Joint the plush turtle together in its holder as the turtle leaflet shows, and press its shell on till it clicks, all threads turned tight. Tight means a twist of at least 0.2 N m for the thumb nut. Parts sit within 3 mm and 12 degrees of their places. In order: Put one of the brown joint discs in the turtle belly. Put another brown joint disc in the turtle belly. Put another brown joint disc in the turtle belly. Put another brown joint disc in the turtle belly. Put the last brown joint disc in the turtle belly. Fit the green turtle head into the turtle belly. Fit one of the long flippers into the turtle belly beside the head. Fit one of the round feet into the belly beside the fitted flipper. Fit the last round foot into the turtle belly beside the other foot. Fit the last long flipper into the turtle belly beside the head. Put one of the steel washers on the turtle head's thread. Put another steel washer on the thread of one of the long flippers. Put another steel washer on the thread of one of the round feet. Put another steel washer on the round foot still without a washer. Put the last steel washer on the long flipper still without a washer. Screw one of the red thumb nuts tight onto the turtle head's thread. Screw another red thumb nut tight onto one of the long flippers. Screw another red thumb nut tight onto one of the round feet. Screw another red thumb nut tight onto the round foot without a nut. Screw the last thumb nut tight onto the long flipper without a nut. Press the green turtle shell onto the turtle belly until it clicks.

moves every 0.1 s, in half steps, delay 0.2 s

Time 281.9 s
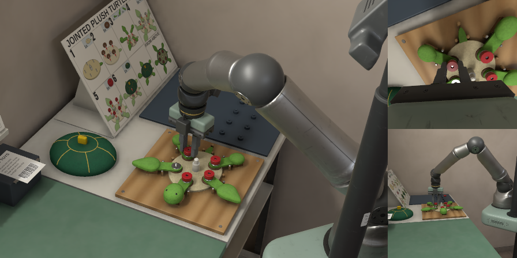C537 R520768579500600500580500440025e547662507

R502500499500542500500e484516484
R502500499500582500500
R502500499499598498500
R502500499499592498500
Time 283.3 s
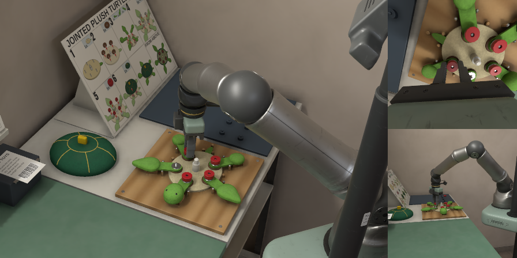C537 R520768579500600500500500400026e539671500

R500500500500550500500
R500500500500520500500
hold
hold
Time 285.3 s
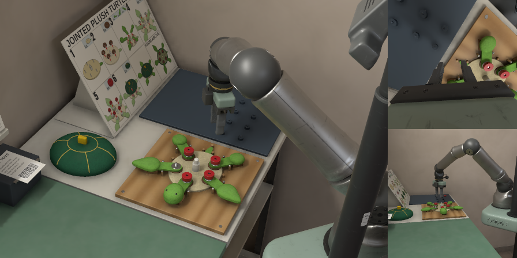C537 R542761601500600500537500407040e549663522

R564502562500430500500e535496564
R564502562500430500500e535500562
R564504562500428500500e539502563
R565504564500428500500e541504562
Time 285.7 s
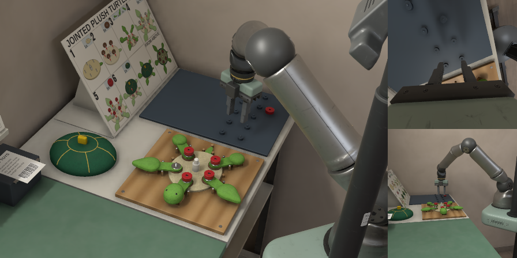C537 R556761615500600500580500440040e558662537

R565504564500430500500
R565502564500430500500
R562504561500432500500
R546516545502444499500
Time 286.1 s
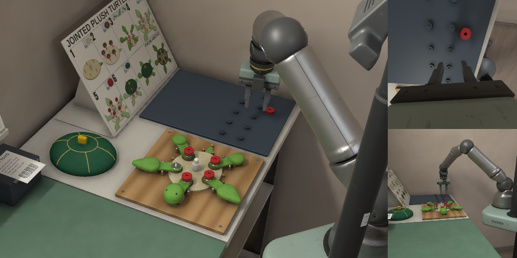C537 R573762631500600499600500498040e568663551

R529526528503458501500
R513518512501478502500
R504504505500494500500
hold
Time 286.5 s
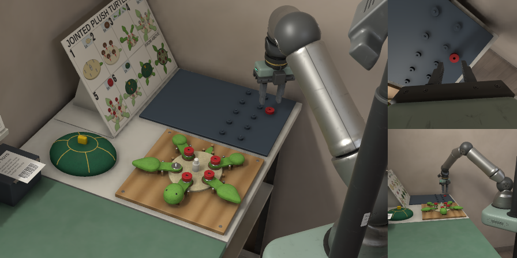C537 R580766638500600500596500529040e574665559

R500500500
R502504499
R500520500
R498536501
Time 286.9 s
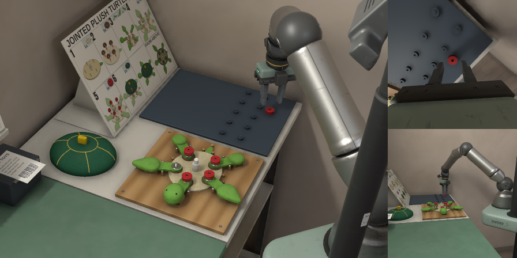C537 R580766638500600500596500530040e573666559

R499540503e489520512
R500532500e491518510
R500518500
hold
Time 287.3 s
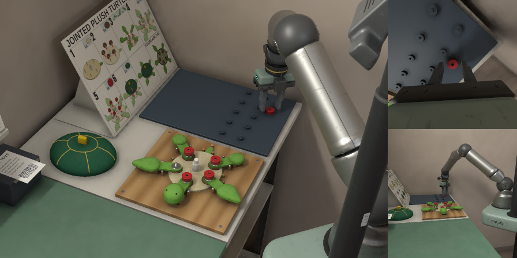C537 R580774639500600500596500530040e572669561

R500500500
R499500498500500500460
hold
R500500500
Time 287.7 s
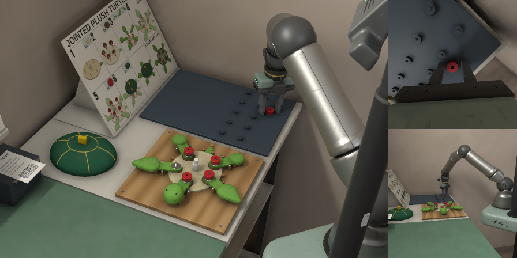C537 R580775638500600500596500530026e572670561

hold
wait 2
R500474500500498500500
R494452496500492500500
R480452479500468500500
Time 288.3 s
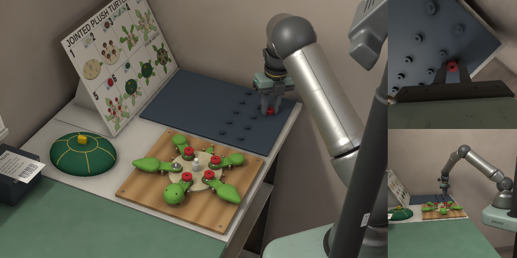C537 R580774638500600500595500530026e572669561

R466468463500440500500
R456482452500428500500
R452490449500428500500e500470464
R450494450499428498500
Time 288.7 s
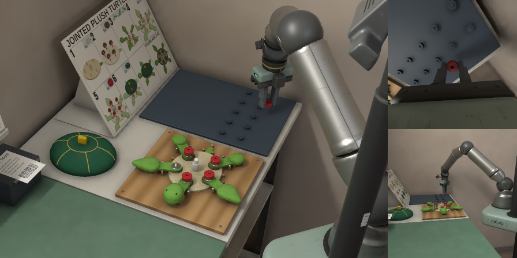C537 R573765631500600500577500564026e574660553

R450494448497428499500
R452494447498428501500
R452494449500426500500
R450494450500426500500
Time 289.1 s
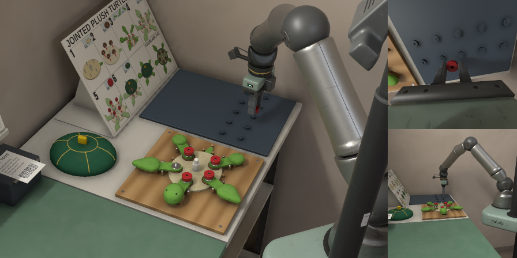C537 R562764620500600500531500595026e575654546

R450494448498428501500
R452494447498428501500
R452494447500428500500e501484474
R450494450500428500500e500486475
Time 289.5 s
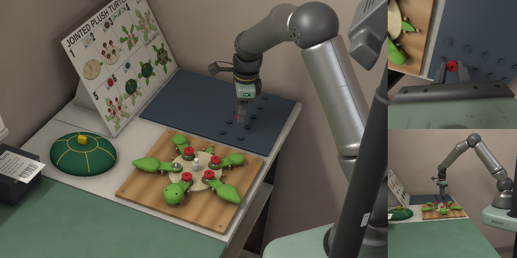C537 R553762610500600500482500598026e578650541

R450494450500428500500e503488480
R452494449498428501500e507490483
R452494447498428501500e505490483
R452494447501428502500
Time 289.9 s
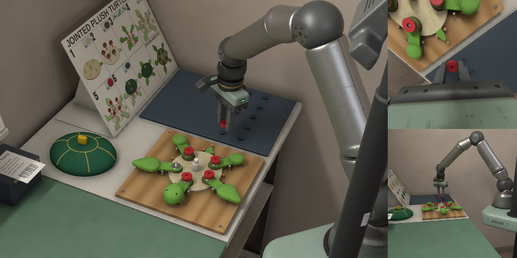C537 R540761597500600500428500569026e578647536

R450494448501428502500
R450494450500428500500
R450494450500426500500
R452494447498426501500
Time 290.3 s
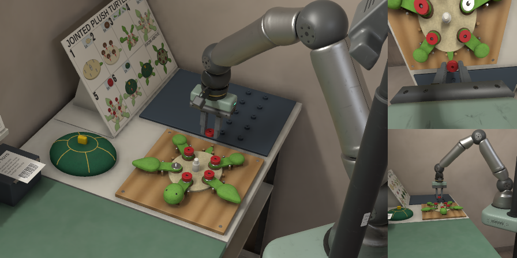C537 R530760585500600500402500520026e579646533

R452494449498428501500
R450494450500428500500e490502489
R452496449500430500500
R461506456500438500500
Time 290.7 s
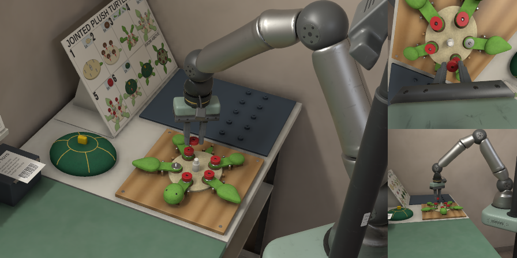C537 R520758575500600500404500470026e578646531

R473514471500452500500
R484512484499474503500
hold
R500500500500498500500
